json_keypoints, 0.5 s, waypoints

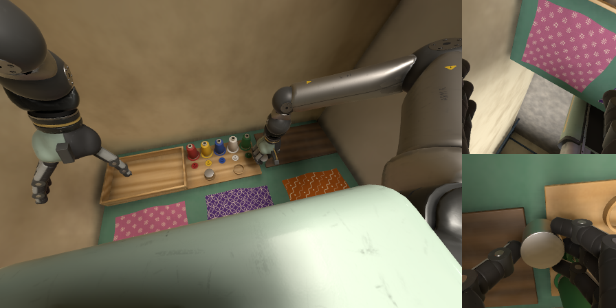R 417 -231 881, 1 1 -100, 0 100 1, 37, tips 0 -25 145, 23 20 146, 0 30 147, -23 19 145. L 314 288 1148, -31 29 -91, 25 -89 -37, 126, tips 0 76 145, 23 -74 147, 0 -74 147, -23 -74 147. Base. Head -12 60. Camera 117 -14 1494, 49 -10 -87, -21 -98 0
{"right": {"points": [415.3, -231.7, 1001.5, 416.7, -259.5, 881.3, 416.8, -202.4, 881.7], "thumb": [0.0, -25.0, 145.0], "index": [23.0, 20.2, 145.6], "middle": [0.0, 29.8, 147.0], "ring": [-23.0, 19.4, 145.1]}, "left": {"points": [350.7, 252.4, 1256.9, 332.1, 222.4, 1120.9, 295.8, 353.0, 1175.6], "thumb": [0.0, 75.7, 144.9], "index": [23.0, -74.0, 146.6], "middle": [0.0, -74.0, 146.6], "ring": [-23.0, -74.0, 146.6]}, "base": [0.0, 0.0, 0.000], "head": [-0.209, 1.046]}

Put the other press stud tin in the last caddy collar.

{"right": {"points": [409.2, -150.8, 1001.7, 410.3, -170.6, 881.5, 410.3, -128.6, 881.9], "thumb": [0.0, -14.6, 142.3], "index": [23.0, 18.4, 145.2], "middle": [0.0, 14.1, 143.1], "ring": [-23.0, 18.8, 144.9]}, "left": {"points": [350.9, 252.9, 1256.7, 332.3, 222.8, 1120.7, 296.0, 353.4, 1175.3]}}
